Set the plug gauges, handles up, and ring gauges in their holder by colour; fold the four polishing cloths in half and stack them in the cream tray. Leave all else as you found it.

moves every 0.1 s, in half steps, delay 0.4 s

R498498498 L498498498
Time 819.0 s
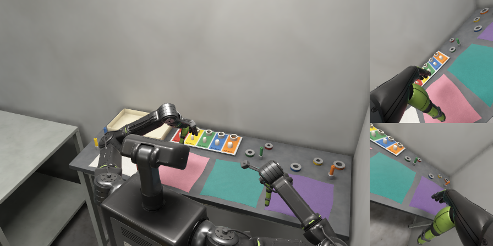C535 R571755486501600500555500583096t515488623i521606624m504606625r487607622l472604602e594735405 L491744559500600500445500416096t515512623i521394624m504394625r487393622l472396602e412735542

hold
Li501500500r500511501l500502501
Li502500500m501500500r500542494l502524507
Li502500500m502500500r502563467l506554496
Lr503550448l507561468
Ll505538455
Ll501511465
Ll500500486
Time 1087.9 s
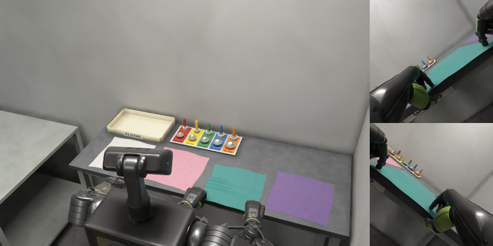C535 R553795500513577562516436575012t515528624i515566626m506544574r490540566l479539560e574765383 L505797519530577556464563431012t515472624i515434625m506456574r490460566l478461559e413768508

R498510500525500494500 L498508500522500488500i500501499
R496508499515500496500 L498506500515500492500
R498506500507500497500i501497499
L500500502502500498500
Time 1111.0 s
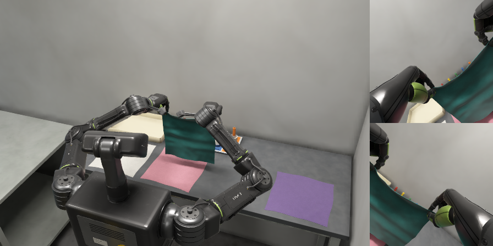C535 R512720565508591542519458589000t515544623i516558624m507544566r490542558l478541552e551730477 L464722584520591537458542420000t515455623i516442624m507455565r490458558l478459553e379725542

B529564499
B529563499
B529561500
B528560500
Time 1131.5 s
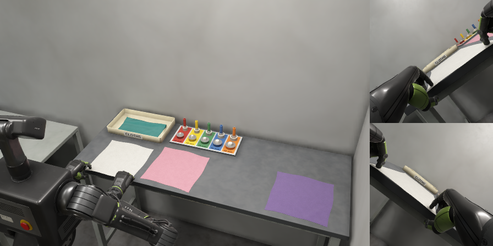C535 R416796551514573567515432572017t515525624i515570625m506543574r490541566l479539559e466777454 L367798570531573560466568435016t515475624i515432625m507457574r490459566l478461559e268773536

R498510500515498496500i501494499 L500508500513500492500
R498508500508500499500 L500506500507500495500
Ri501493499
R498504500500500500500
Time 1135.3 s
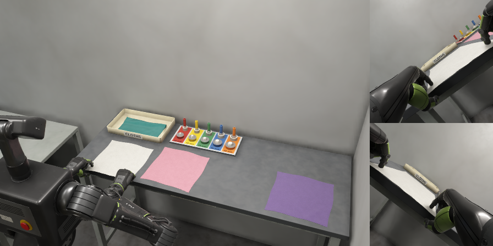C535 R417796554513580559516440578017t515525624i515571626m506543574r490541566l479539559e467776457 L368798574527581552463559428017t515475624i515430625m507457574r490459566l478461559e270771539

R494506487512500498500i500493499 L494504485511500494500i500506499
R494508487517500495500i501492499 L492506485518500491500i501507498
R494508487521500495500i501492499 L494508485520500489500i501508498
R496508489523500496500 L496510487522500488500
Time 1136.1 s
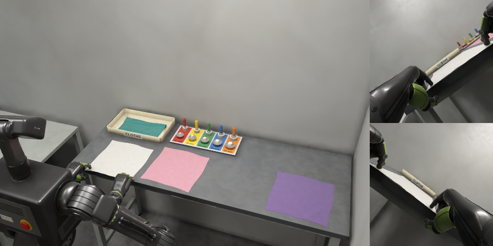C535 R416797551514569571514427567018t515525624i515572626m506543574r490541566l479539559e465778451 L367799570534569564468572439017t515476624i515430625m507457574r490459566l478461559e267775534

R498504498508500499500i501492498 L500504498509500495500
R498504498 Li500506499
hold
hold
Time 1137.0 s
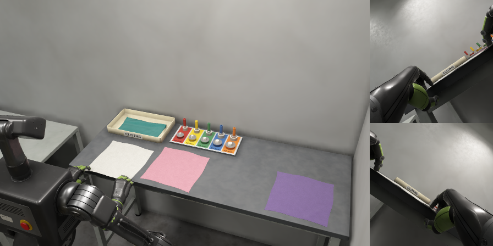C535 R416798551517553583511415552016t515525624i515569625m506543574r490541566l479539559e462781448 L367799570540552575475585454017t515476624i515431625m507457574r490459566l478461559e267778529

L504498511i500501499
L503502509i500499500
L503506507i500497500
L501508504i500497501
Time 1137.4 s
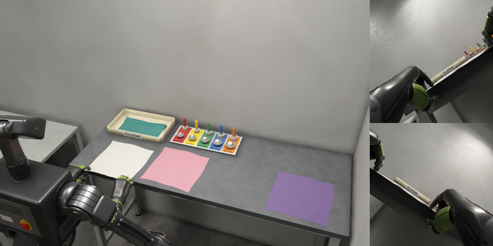C535 R416798551517553583511415552016t515525624i515569625m506543574r490541566l479539559e462781448 L367798570540553575475585454014t515476624i515436625m507457574r490459566l478461559e268778530

L502508502i500498501
L500506500i500499501
Li500499500
L500504500
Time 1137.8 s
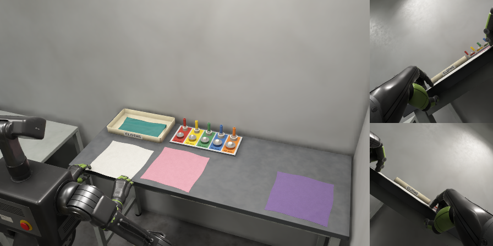C535 R416798550517553583511415552016t515525624i515569626m506543574r490541566l479539559e462781448 L368799572540552575475585454015t515475624i515434624m507457574r490459566l478461559e268778530

L500504498
L499502496
L497502493i500502500
L495502491i500503500
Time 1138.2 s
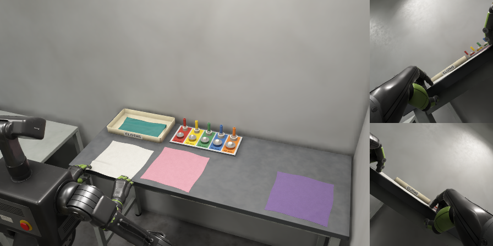C535 R416798550517553583511415552016t515525624i515569626m506543574r490541566l479539559e462781448 L368800572540552575476585454017t515475624i515431625m507457574r490459566l478461559e268779530

L496500489i500504500
L498500489i500506500
L497500491
Li500508499
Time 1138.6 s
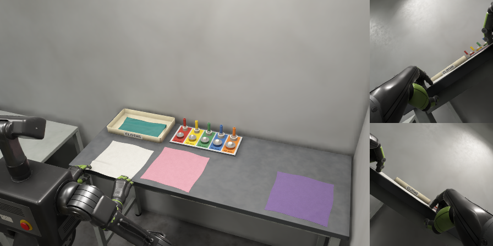C535 R416798551517553583511415552016t515525624i515569625m506543574r490541566l479539559e462781448 L367800571540552575475585454018t515475624i515428625m507457574r490459566l478461559e268779529

L499500496
Ri501491498 L498500498i501509498
Li501509498
Li502510498
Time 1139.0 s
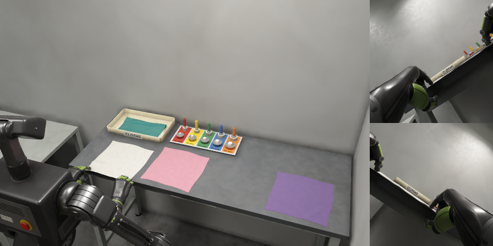C535 R416798551517553583511415552016t515525624i515569626m506543574r490541566l479539559e462781448 L367800569540553575475585454019t515475624i514427626m507457574r490459566l478461559e267779528

hold
Rt500505500i500495499 Lt500496500i501506499
R500498500i500499500 L500494500i500504499
R500492500t500505500 L502488502t500496500i500503499
R501490504t500504500i500499500 L503486507t500496500i500502500
R503490507t500504500 L504486511
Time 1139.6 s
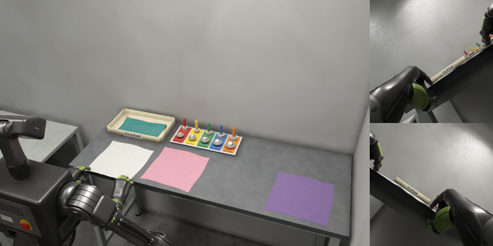C535 R416798551517553583511415552016t515525624i515569625m506543574r490541566l479539559e462781448 L366800569540552575475585454018t515476624i515429626m507457574r490459566l478461559e267779528

R503490509t500504500 L504490511t500497500i500499500
R503492507t500504500 L505492509t500497500e504494511
R501492504t500504500 L501492504t500496500
R500492500t500504500 L500492500
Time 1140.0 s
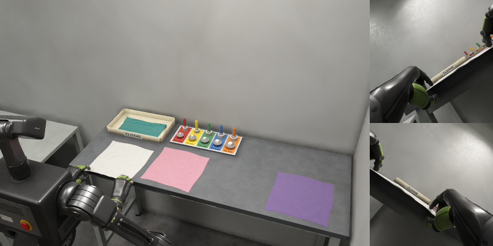C535 R416797551517554583511416552010t515530624i515568625m506543574r490541566l479539559e462781448 L367798570539553575475585454012t515471624i515431625m507457574r490459566l478461559e267778529

R498490498t500504500 L498492498t500496500
R499490496t500504500 L499490496t500497500
R500490498t500504500 L498490498t500497500
R500492498t500504500 L498492498t500497500
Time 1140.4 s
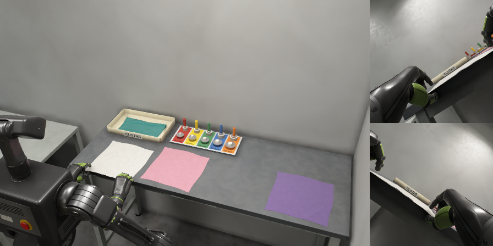C535 R416795552517554583511416552005t515536624i515568625m506543574r490541566l479539559e462780449 L367796572540553575475585454008t515466624i515430625m507457574r490459566l478461559e267777531

R500490500t500504500 L500492500t500497500
R500490500t500505500 L500490500t500497500
R500492500 L500490500t500496500
R500494500t500503500 L500492500
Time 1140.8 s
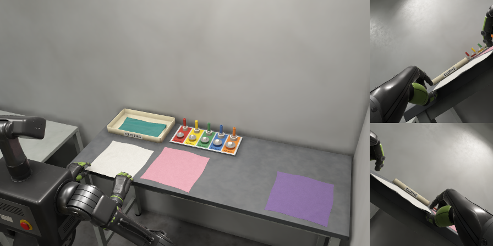C535 R416793552517553583511415552000t515540624i515568625m506543574r490541566l479539559e463780448 L367795571539553575475585454004t515462624i515430625m507457574r490459566l478461559e267777531

R500494500t500501498i501496499 Lt500495500
Rt500505497i501491498m500500498r500500498l500500498
Rt499501500i500496500m500500501r499500500l500500501 Lt500497500
Rt499499502i499499501l500500501 Li500501500
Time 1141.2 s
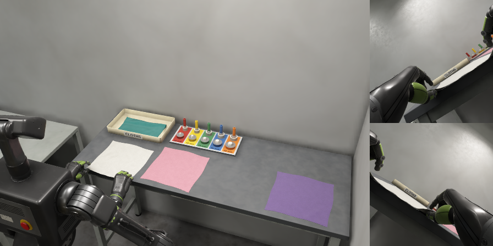C535 R416792552517554583511416552000t515545625i515568625m506543574r490541566l479539559e463780449 L367793571540553575475585454001t515459624i515430625m507457574r490459566l478461559e267777531

Ri500498501r500500501 Lt500497498i501505499m500500499r500500499l501500500
Ri500496500 Lt499500500i500504500m499500500r500501500
Rt500502499i500494500 Lt500499500i500503500
Ri500495500 Lt500500501i500502501r500500501
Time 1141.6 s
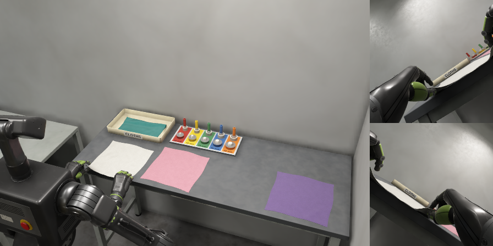C535 R416791552517553583511415552000t515548623i516563625m506543573r490541565l479539559e463780449 L367793571540553575475585454000t516455625i515430625m507457574r490459566l478461559e267777531

Ri501494500 Lt500499500i500504500
Ri501493499 Li500505500
Ri501492499 Li500506500
Ri501492499 Li500505500
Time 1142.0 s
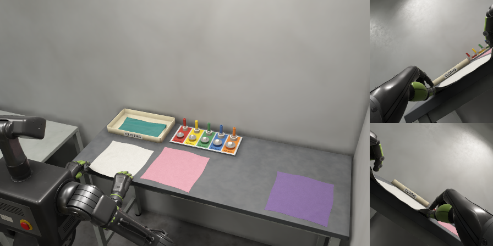C535 R416791552517553583511415552000t515545625i515560626m506544574r490541566l479539560e463780449 L367793571540553575475585454000t515454624i515434625m506457574r490460566l479461559e267777531

Rt501509498i501492498m500500499l500500499 Li501506500
Rt502515495i502488495m500500497r500500497l500500497 Li501507500
Rt502520493i503482493l501500497 Li501508499
Rm500500497r500500497 Li501509498m501500500
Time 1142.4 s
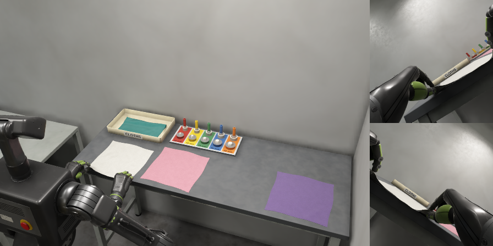C535 R416791552517553583511415552000t514543625i516557627m506543575r490541566l479539560e463780449 L367793571540553575475585454000t515454625i516439626m506457574r490460566l479461559e267777531

Rm500500497r500500497l501501498 Lt501494498i501507498
Rm500500497l501500498 Lt501488496i502512496m500500498r500500498l500500499
Rm500500497r500500497l500500498 Lt502483494i503517494m500500497r500500497l500500497
Rm500500497r500500497l500500498 Lt502481493i503519493m500500497
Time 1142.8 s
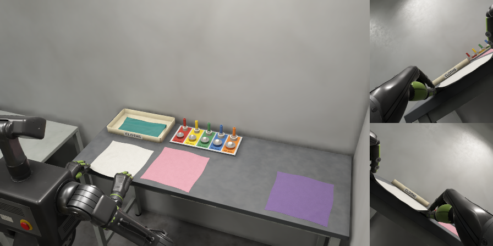C535 R416791552517553583511415552000t514545625i516557627m506543572r490540564l479539557e463780449 L367793571540553575475585454000t515457625i516442627m506457574r490460566l479461559e267777531

Rm500500497l500500498 Lm500500497r500500497l501500497
Rm500500497r500501497l500501498 Lm500500497r500500497
Rm500500497l500501498 Lm500500497l500499498
Rm500500497 Lm500500497r500500497l500500498
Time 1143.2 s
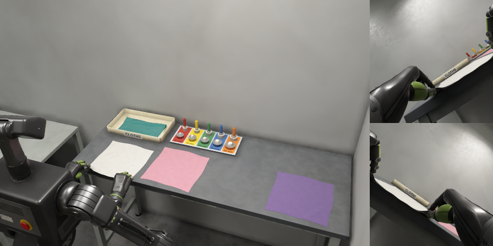C535 R416791552517553583511415552000t514544625i516557627m506544569r490540561l479540555e463780449 L367793571540553575475585454000t515456625i516442627m506457573r490460565l479461558e267777531

Rr499501499l500501499 Lm500500497l500500498
Rm500501498l500501499 Lm500500497r499500497l500499498
Lm500500497l500499498
Rr500501499 Lr500499498
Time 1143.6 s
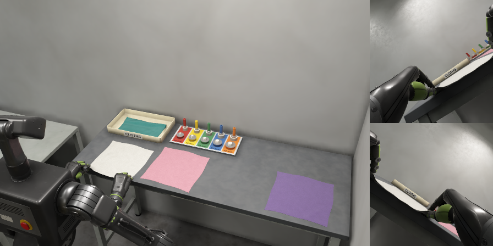C535 R416791552517553583511415552000t514544625i516557627m506544566r490541557l479540552e463780449 L367793571540553575475585454000t515456625i516442627m506457569r491460561l479460555e267777531

Lm500499498l500499499
Rr500501499 Lr500499499
Lr500499499
hold
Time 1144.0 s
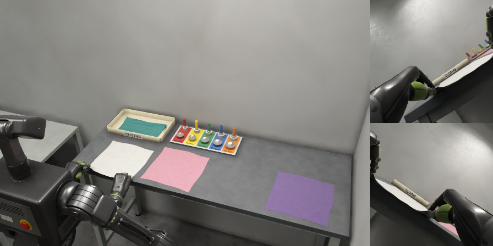C535 R416791552517553583511415552000t514544625i516557627m506545563r490542557l478542551e463780449 L367793571540553575475585454000t515456625i516442627m506456565r490460558l479459552e267777531

Lr500499499
Lr499499499
Lr499498499
hold
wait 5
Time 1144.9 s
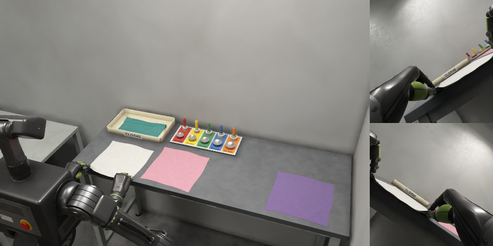C535 R416791552517553583511415552000t514544625i516557627m506545563r490543556l478542551e463780449 L367793571540553575475585454000t515456625i516442627m506455563r490457556l478458551e267777531

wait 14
R500494502 L500492502498500502500
R501488506498500500500 L501488504
R503482509494500501500 L503482507496500501500
R502476511494500501500 L505476509493500503500
R504470513492500501500 L504470513491500505500
R506466515489500502500e514488525 L506466513491500505500
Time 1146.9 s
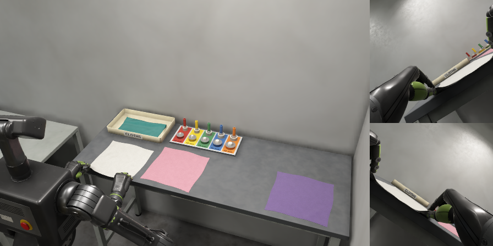C535 R416791553517554583511416552000t514544625i516557627m506545563r490543556l478542551e463780449 L367792572539554575475584453000t515456625i516442627m506455563r490457556l478458551e267776531

R504466513489500502500e514486527 L506464513491500505500
R502468512491500503500e510488524 L506468511491500505500
R502474511494500501500 L505474509493500503500
R503482507496500501500 L503482505495500503500
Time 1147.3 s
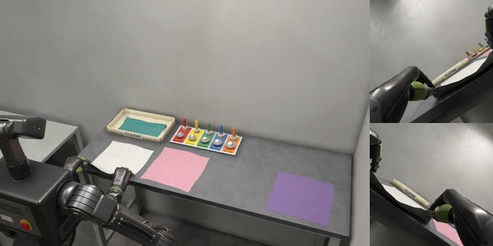C535 R417786555516558579511419557000t514544625i516557627m506545563r490543556l478542551e464779452 L368787574538559572473581448000t515456625i516442627m506455563r490457556l478458551e267775533

R502488502 L500488502
R500492500498500500500 L500492502
R500496500
hold
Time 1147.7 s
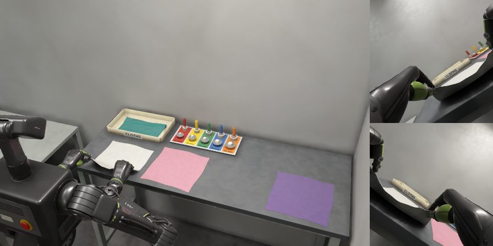C535 R418780558516563576512423562000t514544625i516557627m506545563r490543556l478542551e467776457 L370782576536564568471577444000t515456625i516442627m506455563r490457556l478458551e268772537

hold
hold
hold
R500492502 L502492502498500500500
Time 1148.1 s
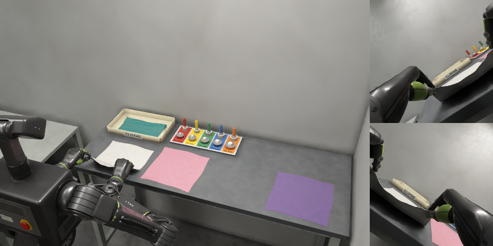C535 R418779558515564575513423563000t514544625i516557627m506545563r490543556l478542551e467775458 L370780577535564568470577443000t515456625i516442627m506455563r490457556l478458551e269772538

R503486507498500502500 L503486507496500501500
R506480513496500501500 L506480513495500503500e507484521
R507476517494500501500 L507476517495500503500
R508468524492500501500 L509470522493500503500
R510462528491500503500 L510464526491500505500
R511458530489502502500 L511458530491502505500
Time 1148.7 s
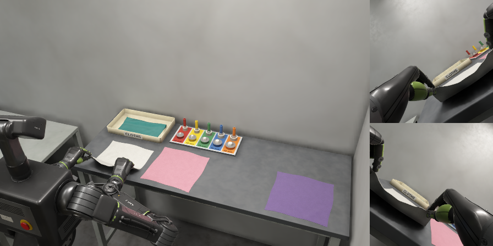C535 R418777559515565574513424564000t514544625i516557627m506545563r490543556l478542551e467774460 L370779578535566567470575442000t515456625i516442627m506455563r490457556l478458551e270770541

R513458531489500502500 L513456533491502505500
R513456533489500502500e511466544 L513456533491500505500
R513454533489500502500 L513454531489500506500
R513452531489500502500 L513454531489500506500
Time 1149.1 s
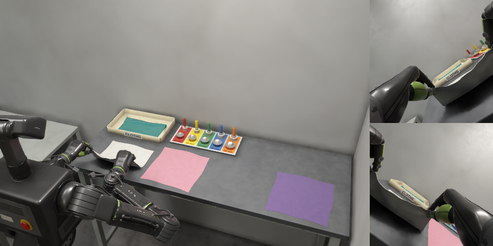C535 R420772564514569571514428568000t514544625i516557627m506545563r490543556l478542551e468772465 L372773583533570564468572438000t515456625i516442627m506455563r490457556l478458551e272767545

R511454530489500502500 L511454530491500505500e521464532
R511454530489500502500 L511454530491500505500
R510452528489500502500 L511452528491500505500
R510450524489500502500 L510450524491500505500
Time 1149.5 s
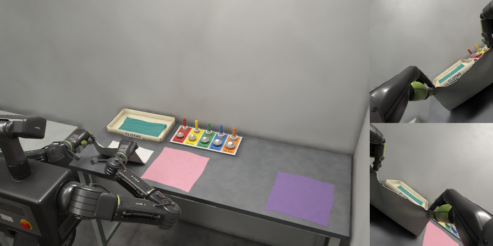C535 R423763571514575565515434573000t514544625i516557627m506545563r490543556l478542551e470766475 L375764590531576558465566433000t515456625i516442627m506455563r490457556l478458551e276761551

R509450520489500502500 L509452520491502505500
R507448517491500503500e501458533 L507450517491502505500
R506446515491500503500 L506446515493500505500
R504446511491500503500 L504444511493500505500
